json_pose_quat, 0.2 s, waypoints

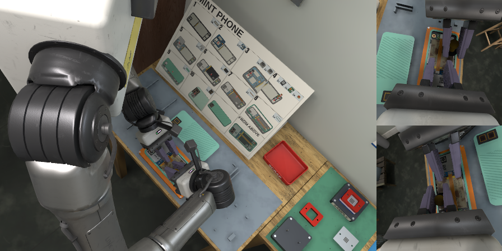R 209 -112 48, -65 36 -67, 62 76 -19, 18. L 187 -63 46, 58 -47 -66, -63 -78 0, 23. Base. Camera 176 -403 1054, 5 40 -92, 98 13 11
{"right": {"position": [0.209, -0.112, 0.048], "rotation": [0.400, -0.341, -0.849, -0.049], "gripper": 0.018}, "left": {"position": [0.187, -0.063, 0.046], "rotation": [0.137, 0.859, -0.305, 0.388], "gripper": 0.023}, "base": [0.000, 0.000, 0.000]}

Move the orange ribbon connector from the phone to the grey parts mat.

{"right": {"position": [0.205, -0.113, 0.040], "rotation": [0.402, -0.343, -0.848, -0.045], "gripper": 0.000}, "left": {"position": [0.187, -0.063, 0.037], "rotation": [0.135, 0.860, -0.306, 0.385]}}
